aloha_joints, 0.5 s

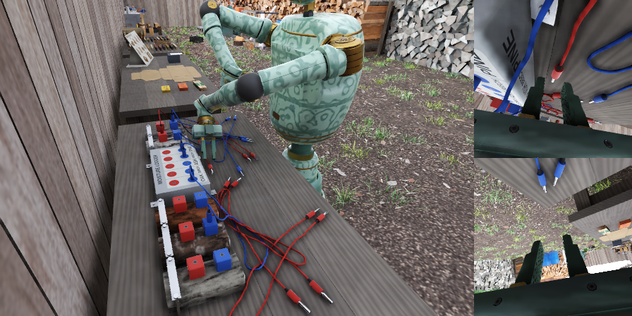R joints 118 17 -140 130 143 -104 60, 249 -265 165, -29 -70 -65, 92 -40 1, 28. L joints 81 -5 -115 66 115 -129 34, 473 92 44, 13 68 -72, -99 4 -14, 24. Torso joints 382. Base. Camera 675 979 578, -29 -81 -51, -94 33 0
[1.422, -0.085, -2.009, 1.146, 2.005, -2.254, 0.600, 0.22, 2.067, 0.293, -2.440, 2.270, 2.491, -1.822, 1.047, 0.26, 0.382, 0.000, 0.000, 0.000]

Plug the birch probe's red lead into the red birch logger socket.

[1.365, -0.057, -2.013, 1.127, 1.905, -2.197, 0.547, 0.22, 2.068, 0.293, -2.440, 2.270, 2.491, -1.822, 1.047, 0.26, 0.382, 0.000, 0.000, 0.000]
